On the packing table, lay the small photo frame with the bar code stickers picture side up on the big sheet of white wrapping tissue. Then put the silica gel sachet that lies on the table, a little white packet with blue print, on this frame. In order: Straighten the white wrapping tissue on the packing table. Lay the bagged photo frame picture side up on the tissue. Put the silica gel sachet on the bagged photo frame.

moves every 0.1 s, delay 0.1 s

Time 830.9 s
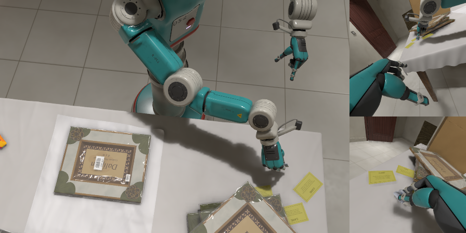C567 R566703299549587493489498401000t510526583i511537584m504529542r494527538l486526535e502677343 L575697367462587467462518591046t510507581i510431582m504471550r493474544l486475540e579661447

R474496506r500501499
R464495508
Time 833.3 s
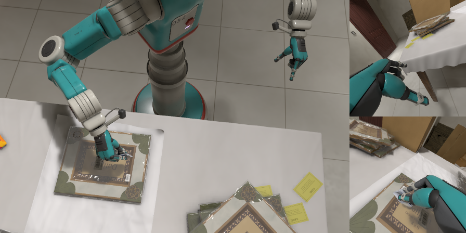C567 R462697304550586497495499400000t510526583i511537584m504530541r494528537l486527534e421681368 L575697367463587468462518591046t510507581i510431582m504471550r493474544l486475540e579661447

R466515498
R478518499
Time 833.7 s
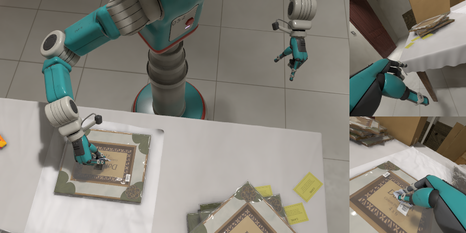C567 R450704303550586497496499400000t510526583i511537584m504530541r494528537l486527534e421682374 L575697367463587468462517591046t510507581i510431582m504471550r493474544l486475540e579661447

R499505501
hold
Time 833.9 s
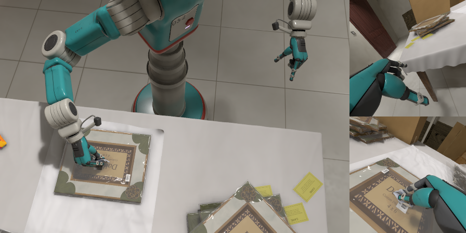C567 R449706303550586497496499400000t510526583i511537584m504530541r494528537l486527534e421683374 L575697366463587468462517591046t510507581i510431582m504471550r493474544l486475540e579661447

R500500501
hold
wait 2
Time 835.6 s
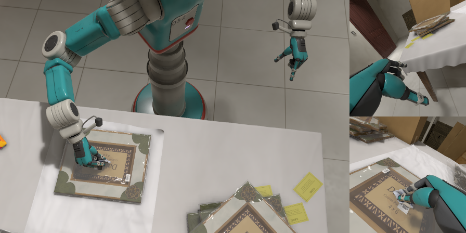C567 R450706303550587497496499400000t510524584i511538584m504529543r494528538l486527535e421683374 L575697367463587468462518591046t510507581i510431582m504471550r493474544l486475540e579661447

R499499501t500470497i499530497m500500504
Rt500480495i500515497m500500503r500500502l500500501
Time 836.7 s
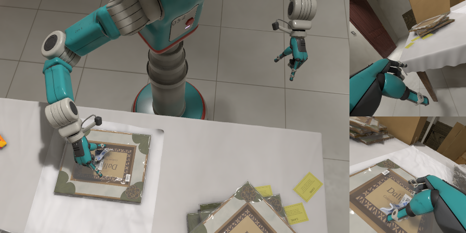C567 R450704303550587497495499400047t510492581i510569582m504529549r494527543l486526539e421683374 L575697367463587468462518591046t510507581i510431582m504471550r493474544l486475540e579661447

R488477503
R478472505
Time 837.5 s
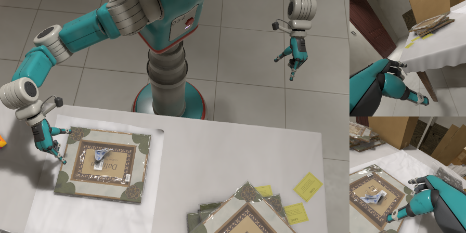C567 R431685307550586497496499400047t510492581i510569582m504529549r494527543l486526539e418677374 L575697367463587468462518591046t510507581i510431582m504471550r493474544l486475540e579661447

hold
hold
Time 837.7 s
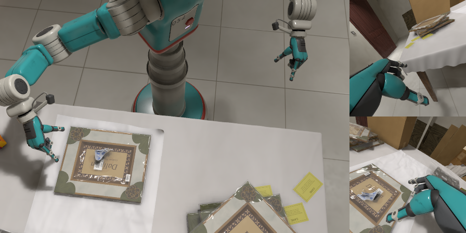C567 R427684308550586497496499400047t510492581i510569582m504529549r494527543l486526539e418676374 L575697366463587468462517591046t510507581i510431582m504471550r493474544l486475540e579661447

hold
hold
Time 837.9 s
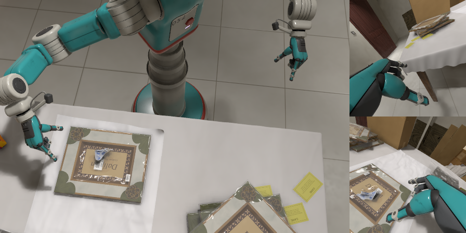C567 R427684308550587497496499400047t510492581i510569582m504529549r494527543l486526539e418676374 L575697366463587468462517591046t510507581i510431582m504471550r493474544l486475540e579661447

hold
hold
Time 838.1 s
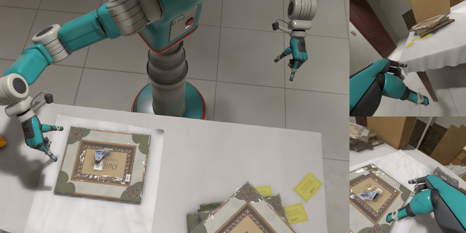C567 R427684308550587497496499400047t510492581i510569582m504529549r494527543l486526539e418676374 L575697366463587468462517591046t510507581i510431582m504471550r493474544l486475540e579661447

hold
hold
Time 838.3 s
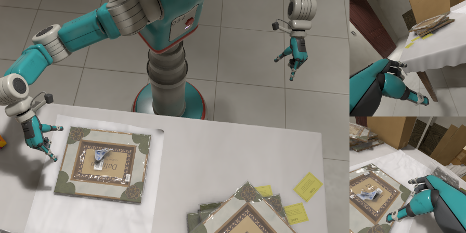C567 R427684308550587497496499400047t510492581i510569582m504529549r494527543l486526539e418676374 L575697366463587468462517591046t510507581i510431582m504471550r493474544l486475540e579661447

hold
hold
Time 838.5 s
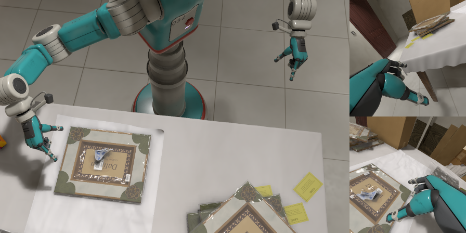C567 R427684308550587497496499400047t510492581i510569582m504529549r494527543l486526539e418676374 L575697366463587468462517591046t510507581i510431582m504471550r493474544l486475540e579661447

done
